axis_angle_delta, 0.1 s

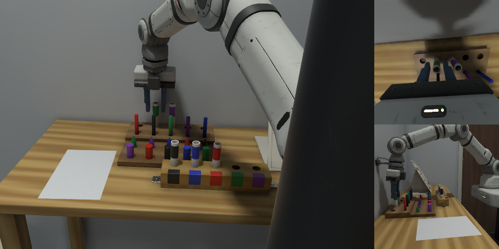R 731 255 86, 11 -1 -99, -6 -100 0, 33. Base. Camera -177 219 463, 90 -6 -43, -4 -100 4

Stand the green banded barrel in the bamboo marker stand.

position: 0.0 0.0 0.0; gripper: 0.0
